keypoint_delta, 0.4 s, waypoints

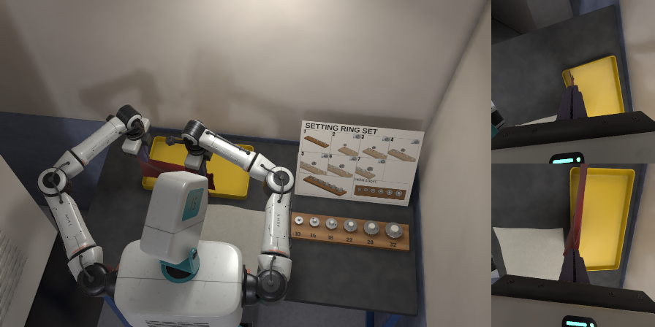R -177 1553 963, 2 100 7, 28 -8 96, 3. L -384 1553 1024, 1 100 7, 28 -7 96, 2. Base. Camera 1739, -1 84 54, 100 2 0

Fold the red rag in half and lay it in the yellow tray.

R554527494504499516499494526 L545526462499495527505501517
